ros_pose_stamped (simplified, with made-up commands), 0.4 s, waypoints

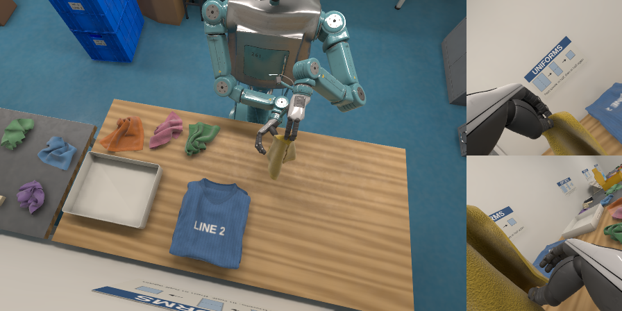R 540 89 990, 91 39 -12, 40 -92 0, 43, tips 15 18 125, 21 76 125, 4 76 125. L 565 127 1197, 52 -1 -85, -85 1 -52, 0, tips 17 -43 123, 21 -58 126, 3 -58 125. Base. Camera 980 18 1982, -36 -8 -93, -19 98 -1
right_pose: {position: {x: 0.5398, y: 0.0887, z: 0.9897}, orientation: {x: -0.734, y: -0.151, z: -0.648, w: 0.134}}
right_gripper: {position: 0.0430}
right_thumb: {thumb_x: 0.0153, thumb_y: 0.0178, thumb_z: 0.1245}
right_index: {index_x: 0.0210, index_y: 0.0757, index_z: 0.1253}
right_middle: {middle_x: 0.0043, middle_y: 0.0759, middle_z: 0.1251}
left_pose: {position: {x: 0.5655, y: 0.1274, z: 1.1970}, orientation: {x: -0.677, y: 0.685, z: -0.192, w: 0.189}}
left_gripper: {position: 0.0002}
left_thumb: {thumb_x: 0.0167, thumb_y: -0.0429, thumb_z: 0.1226}
left_index: {index_x: 0.0214, index_y: -0.0583, index_z: 0.1258}
left_middle: {middle_x: 0.0034, middle_y: -0.0579, middle_z: 0.1255}
base: {forward: 0.0000, left: 0.0000, turn_left: 0.000}

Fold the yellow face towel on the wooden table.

right_pose: {position: {x: 0.5414, y: 0.0889, z: 0.9897}, orientation: {x: -0.735, y: -0.151, z: -0.647, w: 0.134}}
right_gripper: {position: 0.0435}
right_thumb: {thumb_x: 0.0154, thumb_y: 0.0175, thumb_z: 0.1245}
right_middle: {middle_x: 0.0043, middle_y: 0.0759, middle_z: 0.1250}
left_pose: {position: {x: 0.5654, y: 0.1275, z: 1.1973}, orientation: {x: -0.676, y: 0.685, z: -0.193, w: 0.189}}
left_gripper: {position: 0.0000}
left_thumb: {thumb_x: 0.0210, thumb_y: -0.0776, thumb_z: 0.1017}
left_index: {index_x: 0.0190, index_y: -0.0291, index_z: 0.1108}
left_middle: {middle_x: 0.0047, middle_y: -0.0438, middle_z: 0.1182}
